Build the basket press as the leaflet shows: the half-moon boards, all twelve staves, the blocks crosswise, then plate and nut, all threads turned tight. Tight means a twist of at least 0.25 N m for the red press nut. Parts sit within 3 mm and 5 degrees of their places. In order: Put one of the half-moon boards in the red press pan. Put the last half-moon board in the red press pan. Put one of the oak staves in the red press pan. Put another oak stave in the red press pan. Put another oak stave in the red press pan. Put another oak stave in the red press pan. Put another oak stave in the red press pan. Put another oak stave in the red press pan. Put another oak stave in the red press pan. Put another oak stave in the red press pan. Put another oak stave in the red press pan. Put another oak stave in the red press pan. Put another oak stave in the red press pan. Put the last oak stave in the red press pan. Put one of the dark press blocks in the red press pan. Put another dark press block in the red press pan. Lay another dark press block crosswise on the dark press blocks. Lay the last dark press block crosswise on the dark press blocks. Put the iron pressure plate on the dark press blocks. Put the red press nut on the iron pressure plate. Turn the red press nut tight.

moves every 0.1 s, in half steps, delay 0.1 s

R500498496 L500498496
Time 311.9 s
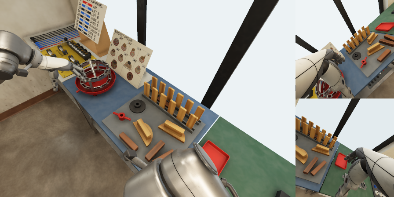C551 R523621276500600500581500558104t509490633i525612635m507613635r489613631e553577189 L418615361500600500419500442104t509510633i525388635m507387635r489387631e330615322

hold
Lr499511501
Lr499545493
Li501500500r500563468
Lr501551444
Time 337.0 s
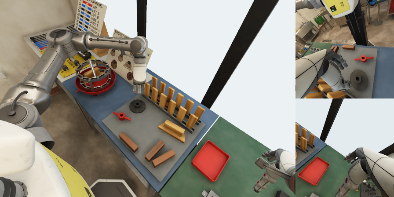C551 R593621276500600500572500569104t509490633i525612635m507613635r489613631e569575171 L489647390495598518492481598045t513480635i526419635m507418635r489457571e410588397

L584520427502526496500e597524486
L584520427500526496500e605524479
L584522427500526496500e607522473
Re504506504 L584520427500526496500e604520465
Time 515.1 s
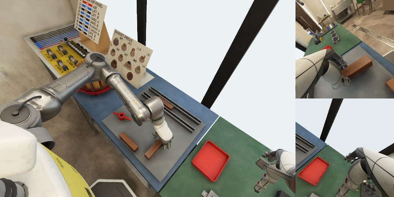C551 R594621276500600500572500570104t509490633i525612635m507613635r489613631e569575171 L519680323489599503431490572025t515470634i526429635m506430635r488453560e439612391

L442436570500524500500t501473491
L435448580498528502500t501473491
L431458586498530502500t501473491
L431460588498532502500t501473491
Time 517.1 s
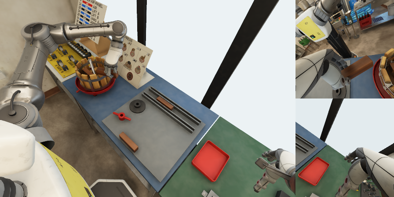C551 R593621276500600500572500570104t509490633i525612635m507613635r489613631e569575171 L451636411495599510532492594025t515470634i526430635m508430635r488453560e387581395

L429460589502532504500t500473491e507450490
L429462589502532504500t500473491e517440489
L427472587502532502500t500473491e515448489
L429488585502530502500t500473491e518470495
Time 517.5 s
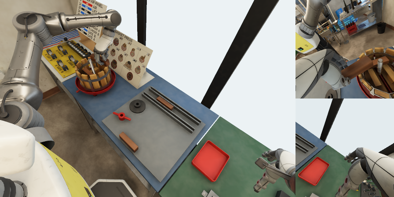C551 R593621276500600500572500569104t509490633i525612635m507613635r489613631e569575171 L437629430497599511553492585025t515470634i526430635m508430635r488453560e387571392

L437518578504528504500t500473491e516498503
L448544565504524504500t500473491i497514496e515520509
L466560540502516502500t500473491e511528509
L483558517t500473491
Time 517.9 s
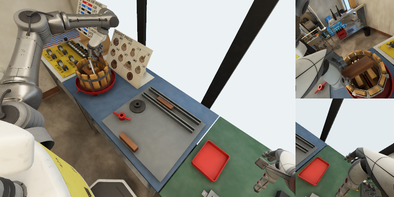C551 R593621276500600500572500570104t509490633i525612635m507613635r489613631e569575171 L425634445498599512567493574025t515470634i525430635m508430635r488453560e389569392

L494536502504502502500t500473490
L498512496t500473490
L498498496t500473491
Lt500473491
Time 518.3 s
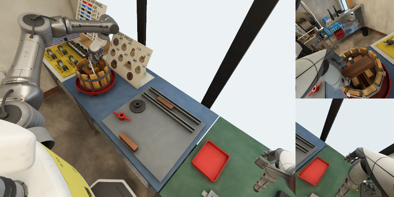C551 R593621276500600500572500570104t509490633i525612635m507613635r489613631e569575171 L424641446498599513569492572025t515470634i525430635m508430635r488453560e389572393

L498500500t500473491
L494516502498496500500t500473491
L488534503496494500500t500473491
L490552501t500473491
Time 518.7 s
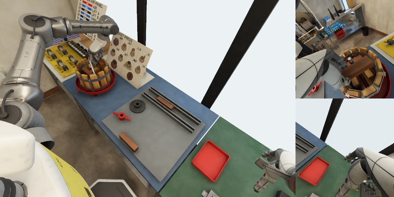C551 R593621276500600500572500570104t509490633i525612635m507613635r489613631e569576171 L423644446498599512567493574025t515470634i525430635m508430635r488453560e389573393

L494558498t500473491
L498560498t499473491
L498556498t499473491e516524507
L498546496t499473491e516518507
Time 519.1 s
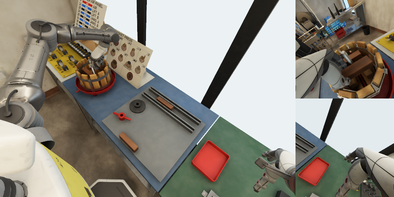C551 R593621276500600500572500570104t509490633i525612635m507613635r489613631e569576171 L422656447498599511567493574025t515470634i525430635m508430635r488453560e391578395

L500532496t499473491
L498516498t499473491
Lt499473491
Lt499473491
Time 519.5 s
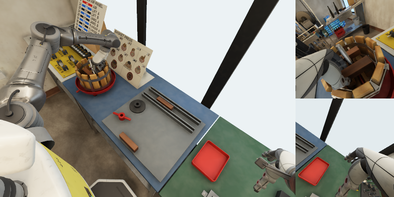C551 R593621276500600500572500570104t509490633i525612635m507613635r489613631e569575171 L422663447498599511567493574025t515470634i525430635m508430635r488453560e392581395

L500496496t499473491
Lt499473491
L500502498t499473491
L498506498t499473491
Lt499473491
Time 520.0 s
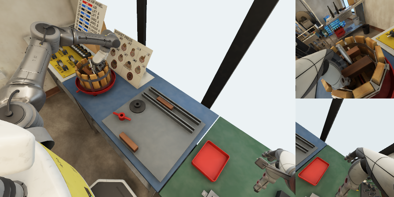C551 R593621276500600500572500570104t509490633i525612635m507613635r489613631e569575171 L422663447498599511567493574025t515470634i525430635m508430635r488453560e392581395

Lt499473491
L500496496502500500500t499473491
Lt499473491
Lt499473491
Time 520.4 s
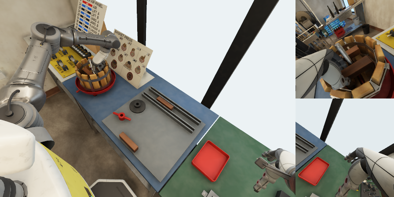C551 R593621276500600500572500570104t509490633i525612635m507613635r489613631e569575171 L422664447498599511567493574025t515470634i525430635m508430635r488453560e392581396

L498498498t499473491
Lt499473491
Lt499486497i499507498m499507498
Lt500499500i500501500m500501500
Lt500500499i500499500m500499500
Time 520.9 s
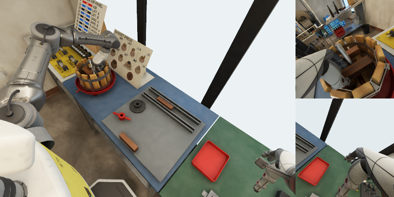C551 R593621276500600500572500570104t509490633i525612635m507613635r489613631e569575171 L422664447498599512567493574026t515471634i525430635m507430636r488453560e392581395

Lt500500499i500499500
Li500499500m500499500
Lt500501500i500499500m500499500
Lt499504500i500495500m500495499
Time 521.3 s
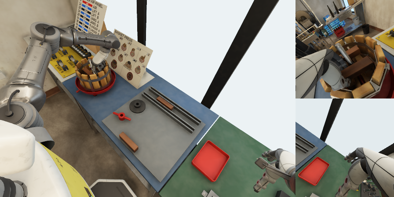C551 R593621276500600500572500570104t509490633i525612635m507613635r489613631e569575171 L422664447498599512567493574029t515473634i525428636m508428636r488453560e392581395

Lt499508500i500492500m500491499r500502505
Lt499506501r500501505
Lt500502500m499496500r501501506
Lr501501505
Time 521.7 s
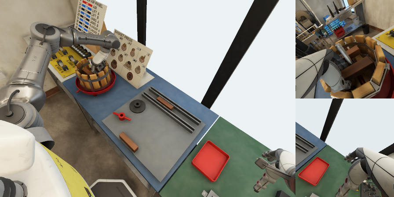C551 R593621276500600500572500570104t509490633i525612635m507613635r489613631e569575171 L422664447498599512567493574044t514480634i525420636m508419635r489454565e392581395

Lt500499500r500501505
L500484498r500502504
L500456498
L498424498
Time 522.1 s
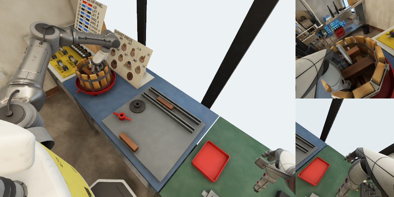C551 R593621276500600500572500570104t509490633i525612635m507613635r489613631e569575171 L422662447498599512567493574044t514479634i525420636m507419635r489456571e392581395

L498400496
L500390496e499458490
L502388494e503456490
L509410481498500502500
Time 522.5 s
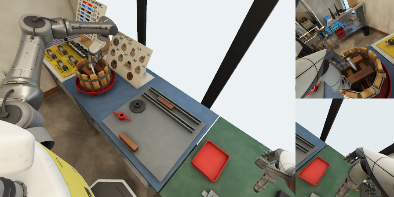C551 R593621276500600500572500570104t509490633i525612635m507613635r489613631e569575171 L422641446498599512567492574044t514479634i525420636m507419635r489457571e389573393

L517446457496500500500
L528488434496500500500
L537518416494500500500
L542536405494500500500e498496498
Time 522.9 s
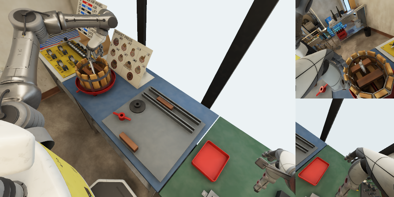C551 R593621276500600500572500570104t509490633i525612635m507613635r489613631e569575171 L427633437497599511567494574044t514479634i525420636m507419635r489457571e386568391

L544542401492502500500
L546542401492502500500
L546542401492500499500
L544542401492500499500
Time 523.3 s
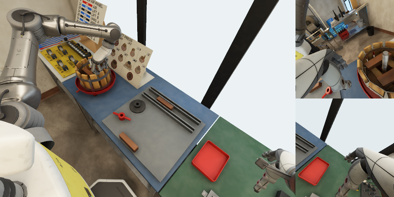C551 R593621276500600500572500570104t509490633i525612635m507613635r489613631e569575171 L435640419497600507568497573044t514479634i525420636m507419635r489457571e385567391

L544542399492500499500e529506508
L544544401492500499500e537502508
L544544401492500499500
L544542401492500500500
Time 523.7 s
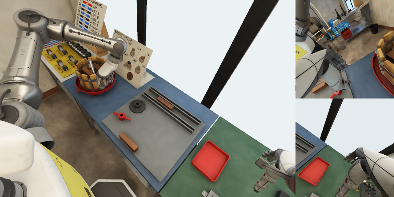C551 R593621276500600500572500570104t509490633i525612635m507613635r489613631e569575171 L446650396497600502568500573044t514479634i525420636m507419635r489457571e389568392

L544542401492500500500
L544542399492500499500
L544544399492500499500e563520510
L544544401492500499500e569520508
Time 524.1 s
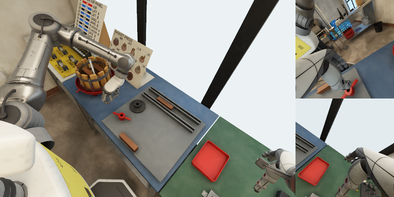C551 R593621276500600500572500570104t509490633i525612635m507613635r489613631e569575171 L455659375496600498568504573044t514479634i525420636m507419635r489457571e399572394

L544542401494500498500e572526505
L544542401494500498500e574532503
L544542399492500499500e578536501
L544544399492500499500e584538497
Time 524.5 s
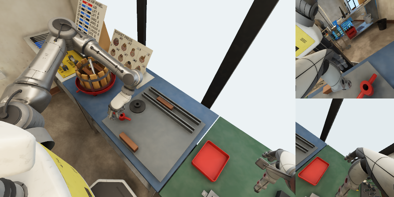C551 R593621276500600500572500570104t509490633i525612635m507613635r489613631e569576171 L465668355496600495569507573044t514479634i525420636m507419635r489457571e413576395

L544544401492500499500e584544493
L539540411492502499500e575538489
L531532426
L519520451496500498500
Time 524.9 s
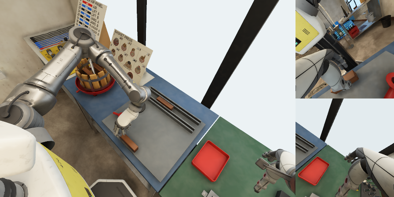C551 R593621276500600500572500570104t509490633i525612635m507613635r489613631e569575171 L473676336495599490569510571044t514479634i525420636m507419635r489457571e430583394

L507508478
L500502494
hold
hold
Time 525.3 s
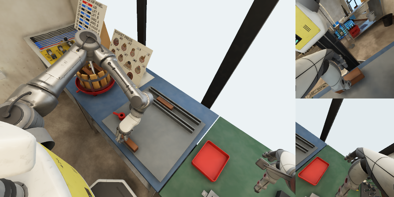C551 R593621276500600500572500570104t509490633i525612635m507613635r489613631e569575171 L475678331496599489569511571044t514479634i525420636m507419635r489457571e436586393

L496518500500500498500t501497500i500504500m500503500
L494538500t501495500i500506500m500504500
L494546500i500506500m500504500
L494540500t501496500i500506500m500504500
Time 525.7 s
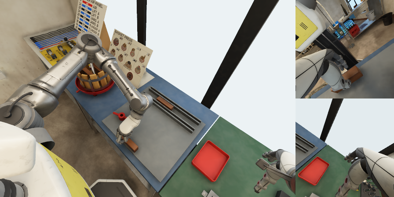C551 R593621276500600500572500570104t509490633i525612635m507613635r489613631e569576171 L475682331496599489569510571038t514476634i525423636m507421635r489457571e436589393

L496522498t501496500i500506500m500504500
L496506498t501496500i500506499m500504500e506500498
L498500500500500498500t500501500i500501499m500504500
Lm500504501
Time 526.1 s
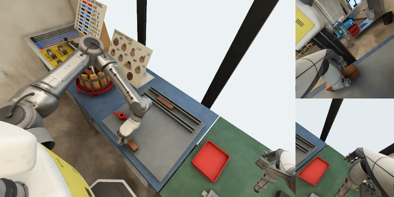C551 R593621276500600500572500570104t509490633i525612635m507613635r489613631e569576171 L475687331497599489569510571028t515473634i526430636m507427635r489457571e437593393

Lm500504500
Lt500498500m500500499
Lt501487497i500504499m500504498r500499498
Lt502476493i499509497m500509496r500500497
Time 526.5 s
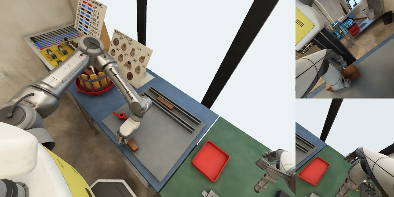C551 R593621276500600500572500570104t509490633i525612635m507613635r489613631e569576171 L475687331497599489569510571029t514474634i525430635m507429635r489457571e437593393

L496494498t503472491i498513496m500513495r500500497
L494472502500498500500t502474491r500500497
L491448513500494500500t502474491i498514496r500500497
L476436536500484500500t502474491r500500497
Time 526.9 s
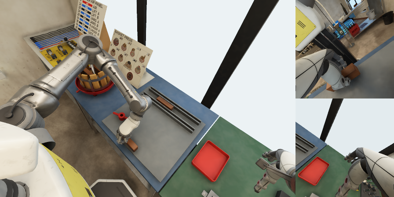C551 R594621276500600500572500570104t509490633i525612635m507613635r489613631e569576171 L475685331497599489569510572025t515470634i525430635m507429635r489457568e436591393

L460436559500474500500t502474492m499513495r500499497e405450518
L449444575498466498500t502474492r500499497e383454515
L445456582500464498500t502474491r500499497e378462508
L443462584500464500500t502473491r500499497e382472499
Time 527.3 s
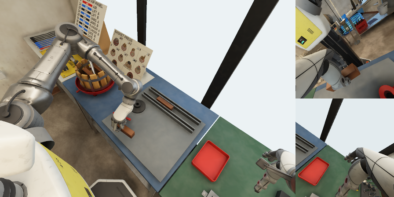C551 R593621276500600500572500570104t509490633i525612635m507613635r489613631e569575171 L467672345500599488553510584025t515471634i525431635m507430635r489456563e417581396

L445460584500464502500t502473491e389472491
L445460584500462500500t502473491r500499499e395472483
L445462584502462500500t502474491r500499499
L445462584502464500500t502474491
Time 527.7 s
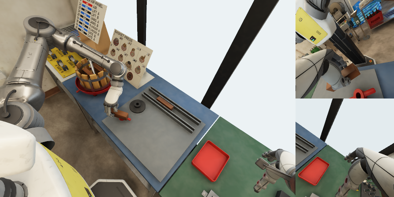C551 R593621276500600500572500570104t509490633i525612635m507613635r489613631e569576171 L456664362504599489528510596025t515471634i525431635m507430635r489454561e392575394

L445462582500462502500t502474491
L445462582500462502500t502473491
L445462584502464500500t502474491e438484472
L445462582502464500500t502474491
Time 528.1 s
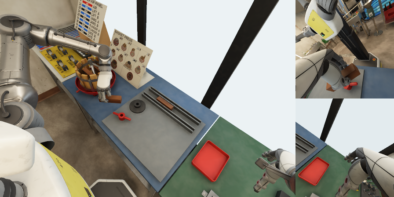C551 R593621276500600500572500570104t509490633i525612635m507613635r489613631e569576171 L444656380507599490500510600025t515471634i525431635m507430635r489454560e372572388

L447460581502462500500t502474491
L447460581502462500500t502474491
L445462582502464502500t502474491
L445464582500464502500t502474491
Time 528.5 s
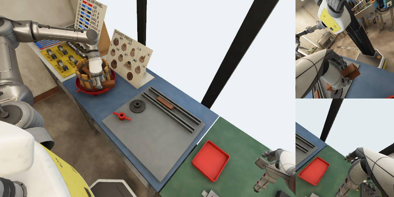C551 R593621276500600500572500570104t509490633i525612635m507613635r489613631e569576171 L434649396509599493477509597025t515471634i525431635m507430635r489454560e360570382

L447468581500462500500t502474491
L447474579502462500500t502474491
L447482579504462500500t502474491
L447488579502462502500t502474491
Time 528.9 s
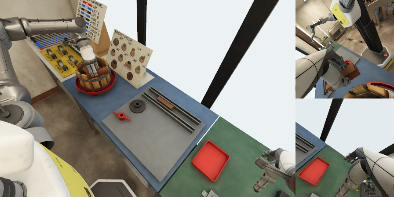C551 R593621276500600500572500570104t509490633i525612635m507613635r489613631e569576171 L422642416511599496448509585025t515471634i525431635m507430635r489454560e355570378

L451494577502464502500t502474491
L458500565502470500500t502474491e510500507
L469500548502478500500t502474491
L484498525502488502500t502474491
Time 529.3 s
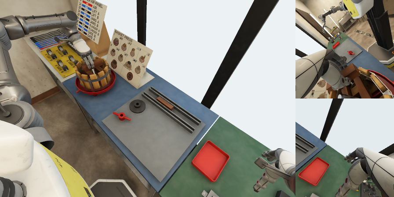C551 R593621276500600500572500570104t509490633i525612635m507613635r489613631e569576171 L412641431512599499429509570025t515471634i525431635m507430635r489454560e354570378

L494498504502496502500t502474491
Lt502474491
L500496496t502474491i499513496
Lt502474491
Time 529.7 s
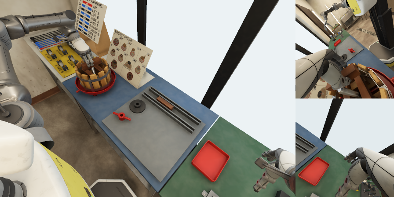C551 R593621276500600500572500570104t509490633i525612635m507613635r489613631e569575171 L411641434511599500427508568025t515471634i525431635m507430635r489454560e355570379

L500498498t502474491
L502498498t502474491
L504498496t502474491
Lt502474491
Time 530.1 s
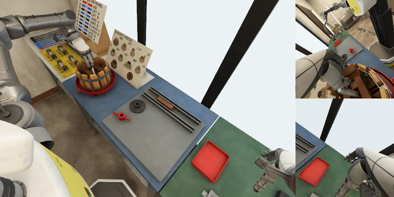C551 R593621276500600500572500570104t509490633i525612635m507613635r489613631e569575171 L411641434511599500427508568025t515471634i526431635m507430635r489454560e355570379

Lt502474491
Lt502474491
Lt502474491
L502504500500498500500t502474491
L508516503502492500500t502474491
L510532505502490500500t502474491
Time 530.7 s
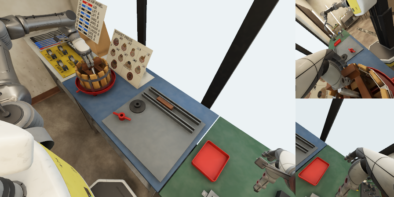C551 R593621276500600500572500570104t509490633i525612635m507613635r489613631e569575171 L411642434511599500427508568025t515471634i526431635m507430635r489454560e355570379

L506544504t502474491
L502546500500496498500t502474491
L500536498t502474491
L500520496t502474491
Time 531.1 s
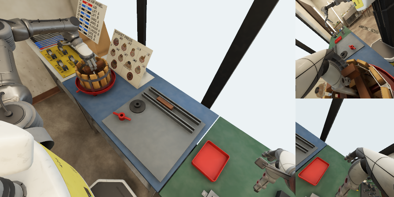C551 R593621276500600500572500570104t509490633i525612635m507613635r489613631e569575171 L413649435511599501424508564025t515471634i526431635m507430635r489454560e357572381

L500506496t502474492
Lt502474492
Lt502474491
Lt502474491
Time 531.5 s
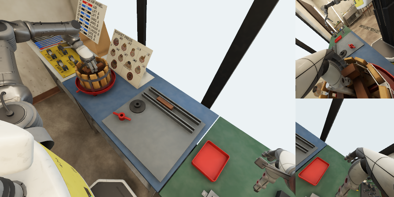C551 R593621276500600500572500570104t509490633i525612635m507613635r489613631e569575171 L413654435511599501423508563025t515471634i526431635m507430635r489454560e357573381

Lt502474491
Lt502474491
Lt502474491
Lt502474491
Lt502474492
Lt502474492
Lt502474491
Lt502474491
L498502498t502474491
L498506498t503474491
Lt503474491
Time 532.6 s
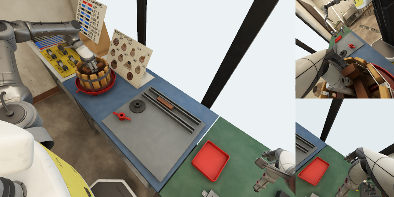C551 R593621276500600500572500570104t509490633i525612635m507613635r489613631e569575171 L413654435511599501423508563025t515471634i526431635m507430635r489454560e357573381

Lt503474492
Lt503474492
Lt503474492
Lt502480494i498510497m499510496
Lt501493498i499503499m500503499
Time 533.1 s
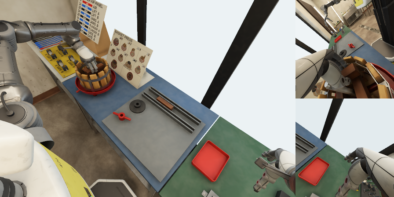C551 R593621276500600500572500570104t509490633i525612635m507613635r489613631e569575171 L413655435511599501423508563025t515471634i526431635m507430635r489454560e358573381

Lt500501500i500499500m500499500
hold
Li500499500m500499500
Lt500500499i500499500
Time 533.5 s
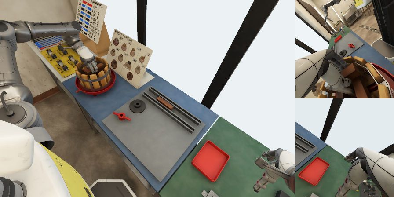C551 R593621276500600500572500570104t509490633i525612635m507613635r489613631e569575171 L413655435511599501423508563028t515473634i526429635m507428635r489454560e358573381

Lt500502500i500497500m500497500
Lt499506500i500494500m500494500r500501503
Lt499507500i500492500m500493500r500502506
Lt499504500r500502508
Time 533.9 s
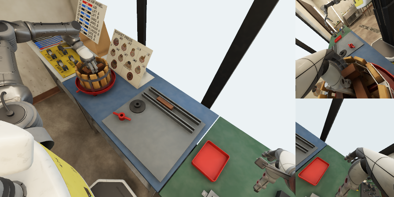C551 R593621276500600500572500570104t509490633i525612635m507613635r489613631e569575171 L413655435511599501423508563034t514475634i526426635m507425635r489454561e358573381

Lm499497500r500501506
Lr500501505
L500494496i499499500
L500472496
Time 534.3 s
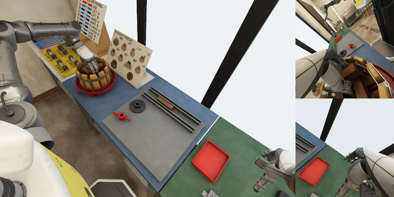C551 R593621276500600500572500570104t509490633i525612635m507613635r489613631e569575171 L413655435511599501423508563044t514480634i526420635m507419635r489457570e358573381

L500444498
L500416496
L502402496500498500500
L514410493500494500500
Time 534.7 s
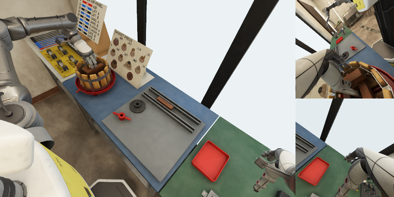C551 R593621276500600500572500570104t509490633i525612635m507613635r489613631e569575171 L413642435511599501423508563044t514480634i525419635m507419635r489457571e355571379

L531434490498488500500
L557476486498478498500
L581512483496470498500
L593534478496466498500e510496505
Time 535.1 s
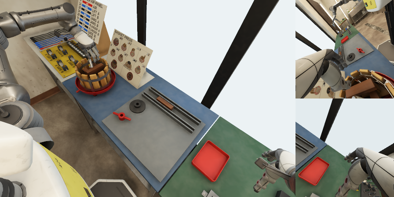C551 R593621276500600500572500570104t509490633i525612635m507613635r489613631e569576171 L422632433511599502416509553044t514480634i525419635m506419635r489457571e353569377

L597540476498464496500
L599542476498462496500
L599544476498462496500
L599544476500462494500
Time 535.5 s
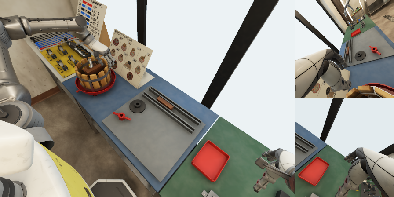C551 R593621276500600500572500569104t509490633i525612635m507613635r489613631e569575171 L442640429512599502405511529044t514480634i525419635m506419635r489457571e355568378

L597544478500462494500
L597544478500462496500e548494525
L595542478500464496500e560486526
L579530479502472494500
